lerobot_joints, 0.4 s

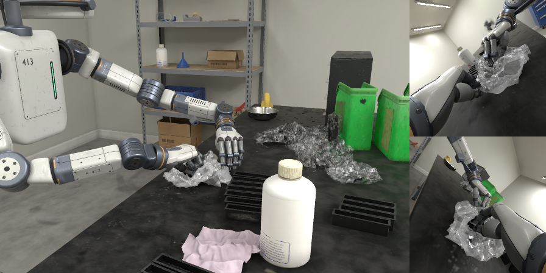R joints 34 12 -47 80 63 -32 -40, 507 116 26, 33 43 -84, 34 77 53, 0, tips 15 48 124, 24 60 125, 8 62 126, -9 40 59, -21 41 53. L joints 51 35 -39 34 122 -72 -96, 560 212 23, 22 -46 -86, -37 78 -51, 0, tips 15 -45 125, 20 -58 127, 3 -45 124, -12 -47 122, -28 -49 110. Torso joints 498. Camera 890 -741 425, -37 88 -29, 92 38 -1
{"right_j1.pos": 34.1, "right_j2.pos": 11.5, "right_j3.pos": -47.5, "right_j4.pos": 79.8, "right_j5.pos": 63.3, "right_j6.pos": -31.5, "right_j7.pos": -40.4, "right_grip.pos": 0, "right_thumb_x.pos": 15.0, "right_thumb_y.pos": 48.4, "right_thumb_z.pos": 124.0, "right_index_x.pos": 24.0, "right_index_y.pos": 60.1, "right_index_z.pos": 125.1, "right_middle_x.pos": 8.3, "right_middle_y.pos": 62.2, "right_middle_z.pos": 125.6, "right_ring_x.pos": -9.4, "right_ring_y.pos": 40.3, "right_ring_z.pos": 58.8, "right_little_x.pos": -20.8, "right_little_y.pos": 40.6, "right_little_z.pos": 52.9, "left_j1.pos": 51.1, "left_j2.pos": 34.6, "left_j3.pos": -39.4, "left_j4.pos": 34.1, "left_j5.pos": 122.5, "left_j6.pos": -71.7, "left_j7.pos": -96.5, "left_grip.pos": 0, "left_thumb_x.pos": 14.9, "left_thumb_y.pos": -45.4, "left_thumb_z.pos": 124.9, "left_index_x.pos": 20.2, "left_index_y.pos": -57.9, "left_index_z.pos": 127.1, "left_middle_x.pos": 3.5, "left_middle_y.pos": -44.8, "left_middle_z.pos": 124.3, "left_ring_x.pos": -12.4, "left_ring_y.pos": -46.9, "left_ring_z.pos": 121.7, "left_little_x.pos": -27.8, "left_little_y.pos": -49.0, "left_little_z.pos": 109.5, "t1.pos": 497.8}

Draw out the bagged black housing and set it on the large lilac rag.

{"right_j1.pos": 33.6, "right_j2.pos": 12.2, "right_j3.pos": -46.7, "right_j4.pos": 85.1, "right_j5.pos": 59.3, "right_j6.pos": -34.2, "right_j7.pos": -34.8, "right_grip.pos": 0, "right_thumb_x.pos": 20.1, "right_thumb_y.pos": 82.7, "right_thumb_z.pos": 104.1, "right_index_x.pos": 20.7, "right_index_y.pos": 42.5, "right_index_z.pos": 118.1, "right_middle_x.pos": 5.2, "right_middle_y.pos": 42.1, "right_middle_z.pos": 115.7, "right_ring_x.pos": -10.4, "right_ring_y.pos": 41.8, "right_ring_z.pos": 56.7, "right_little_x.pos": -21.2, "right_little_y.pos": 41.7, "right_little_z.pos": 51.3, "left_j1.pos": 47.7, "left_j2.pos": 39.7, "left_j3.pos": -37.9, "left_j4.pos": 44.8, "left_j5.pos": 123.2, "left_j6.pos": -70.1, "left_j7.pos": -91.0, "left_grip.pos": 0, "left_thumb_x.pos": 18.5, "left_thumb_y.pos": -74.0, "left_thumb_z.pos": 111.7, "left_index_x.pos": 19.5, "left_index_y.pos": -37.3, "left_index_z.pos": 118.8, "left_middle_x.pos": 5.0, "left_middle_y.pos": -40.3, "left_middle_z.pos": 121.4, "left_ring_x.pos": -12.4, "left_ring_y.pos": -47.6, "left_ring_z.pos": 121.7, "left_little_x.pos": -27.7, "left_little_y.pos": -49.4, "left_little_z.pos": 109.5, "t1.pos": 497.9}
